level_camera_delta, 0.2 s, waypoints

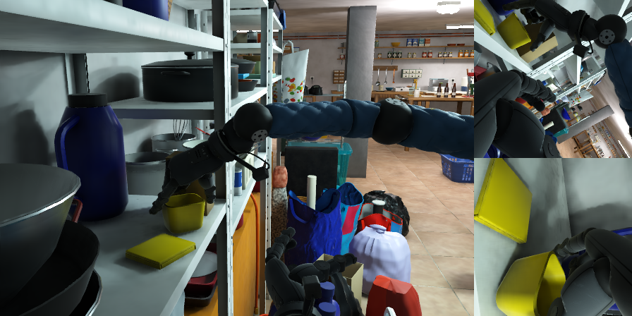R -112 264 780, -26 82 51, -92 -4 -39, 71, tips 17 -13 122, 29 106 124, 6 44 75, -13 40 66. L 123 284 597, 69 -17 71, 72 0 -70, 92, tips 17 8 123, 29 -101 125, 6 -101 125, -13 -40 66. Camera 321, 0 22 98, 100 1 0

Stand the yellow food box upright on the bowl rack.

R505482493500500500501t500500500i500499500m500501499r500500500 L500500500500500500501t500499500i500500500m500500500r500500500
